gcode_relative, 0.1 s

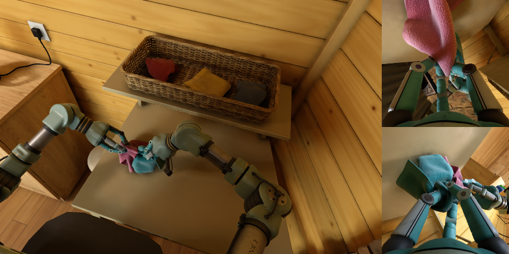R 505 51 148, 2 61 -79, -1 79 61, 12, tips 0 7 142, 10 -10 147, 19 8 137. L 508 149 131, 7 -84 -53, 99 2 10, 4, tips 0 7 148, 12 -5 147, 5 -9 141. Base. Camera 118 -174 874, 60 13 -79, 29 -95 7

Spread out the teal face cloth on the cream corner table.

T1 G91 G1 X0.0 Y0.0 Z0.0 A0.0 B0.0 C0.0 S60.0
T2 G91 G1 X0.0 Y0.0 Z0.0 A0.0 B0.0 C0.0 S48.6
